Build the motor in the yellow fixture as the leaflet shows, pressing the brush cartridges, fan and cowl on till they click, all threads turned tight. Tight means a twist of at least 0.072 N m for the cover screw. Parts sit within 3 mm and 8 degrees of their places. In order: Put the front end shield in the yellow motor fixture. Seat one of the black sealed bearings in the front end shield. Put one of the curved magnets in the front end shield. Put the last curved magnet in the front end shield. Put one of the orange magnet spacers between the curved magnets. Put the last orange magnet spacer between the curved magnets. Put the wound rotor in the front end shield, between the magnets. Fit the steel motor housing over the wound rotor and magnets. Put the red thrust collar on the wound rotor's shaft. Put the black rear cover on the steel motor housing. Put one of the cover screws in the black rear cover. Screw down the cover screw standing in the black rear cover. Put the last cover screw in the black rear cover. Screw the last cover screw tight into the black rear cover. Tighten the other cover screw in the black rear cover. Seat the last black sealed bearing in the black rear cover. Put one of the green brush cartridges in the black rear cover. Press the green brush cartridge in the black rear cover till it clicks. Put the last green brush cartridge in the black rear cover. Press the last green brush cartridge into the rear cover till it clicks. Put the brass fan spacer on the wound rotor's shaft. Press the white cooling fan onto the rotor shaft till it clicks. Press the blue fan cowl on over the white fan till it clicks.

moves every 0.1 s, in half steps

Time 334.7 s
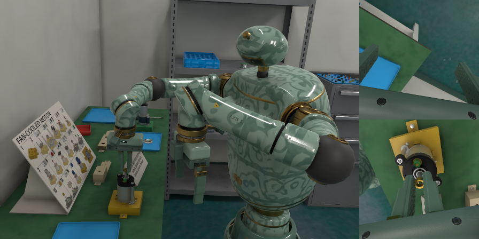C518 R460627491500600500400500499013e476574561 L510598419499600500535500406110e573560389

R502510502
R502510502
R500510500
R500510500
R500510500
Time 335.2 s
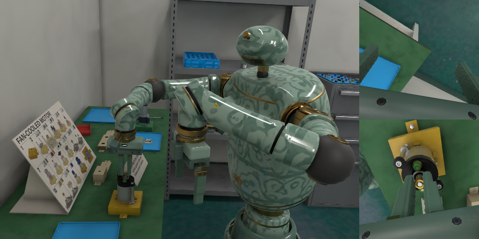C518 R460631491500600500400500499013e476575561 L510598419499600500535500406110e573560389

R502510502
R502510502
R500510500
R500508500
R502506500
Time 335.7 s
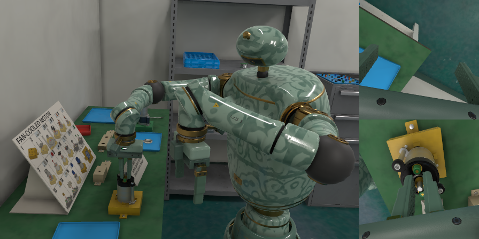C518 R460633491500600500400500499013e476577561 L510598419499600500535500406110e573560389

hold
hold
hold
R500500500
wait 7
R500498500500500500510
R500498500500500500509
